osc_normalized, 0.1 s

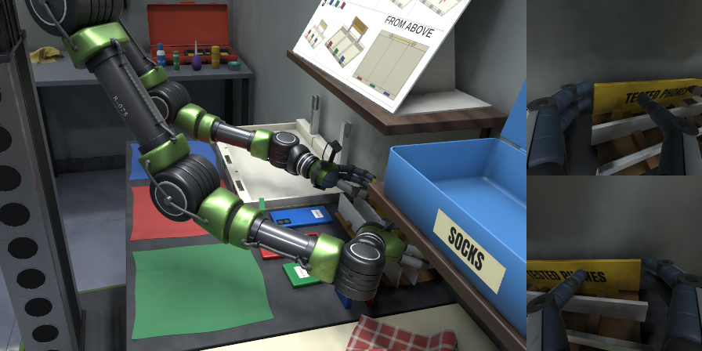R 686 -485 84, 96 16 -25, 15 -99 -5, 79, tips 0 -49 145, 12 48 146, -12 47 146. L 693 -264 84, 89 -39 -25, -38 -92 9, 64, tips 0 41 146, 12 -40 147, -12 -40 146. Base. Camera 137 -1103 625, 28 84 -47, 95 -30 3

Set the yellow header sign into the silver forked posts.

[-0.003, 0.014, -0.001, 0.000, 0.000, 0.000, -0.26, 0.000, 0.000, 0.000, 0.000, 0.000, 0.000, 0.000, 0.000, 0.000, 0.000, 0.000, 0.000, 0.000, 0.000, 0.000, -0.02, 0.000, 0.000, 0.000, 0.000, 0.000, 0.000, 0.000, 0.000, 0.000, 0.000, 0.000, 0.000]
